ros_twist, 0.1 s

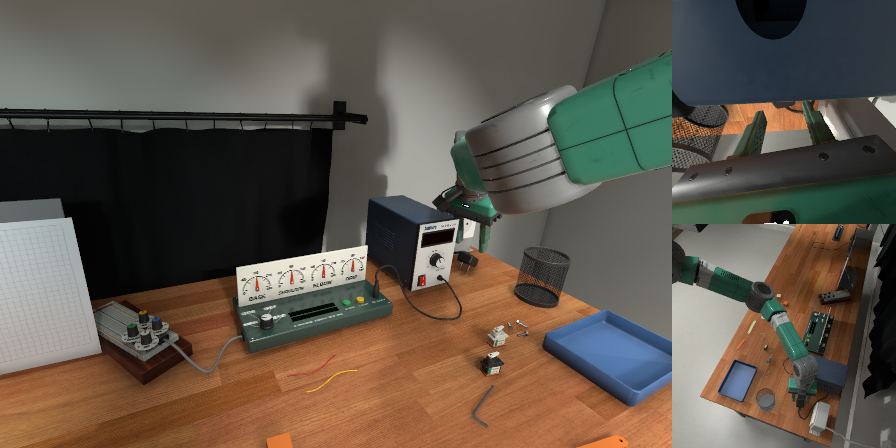R 584 -189 74, 7 -27 -96, 98 21 1, 49. Base. Camera 80 414 371, 84 -42 -35, -44 -90 4

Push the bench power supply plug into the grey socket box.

twist: {linear: {x: 0.005, y: -0.010, z: -0.058}, angular: {x: 0.00, y: 0.00, z: 0.00}}
gripper: {position: 0.049}
cmd_vel: {linear: {x: 0.000, y: 0.000}, angular: {z: 0.00}}
